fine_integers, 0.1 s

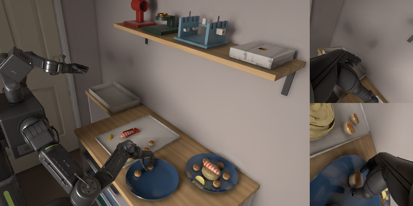R 513 -396 25, 15 -40 -91, 98 18 9, 27, tips 13 11 104, 12 67 105, 5 36 62, -8 34 55, -18 32 49. L 467 180 395, 76 -54 -36, -54 -84 11, 81, tips 13 10 103, 18 -89 104, 3 -89 105, -11 -90 102, -24 -88 86. Base. Camera -47 -1069 903, 57 66 -49, 76 -64 3
51260,-39612,2494,17707,20936,-2909,2744,1254,1148,10438,1210,6656,10538,527,3648,6202,-818,3397,5496,-1818,3244,4941,46735,18012,39545,22331,-5629,14725,8060,1263,1030,10332,1776,-8899,10427,334,-8948,10526,-1057,-9013,10209,-2364,-8789,8573,0,0,0

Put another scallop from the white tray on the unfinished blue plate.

51255,-39655,3012,17708,20938,-2909,2773,1267,1127,10438,1213,6668,10538,528,3650,6214,-822,3393,5496,-1768,3243,4917,46749,18052,39988,22332,-5628,14723,8060,1263,1028,10332,1776,-8898,10428,334,-8947,10526,-1057,-9014,10208,-2364,-8789,8574,2,2,0
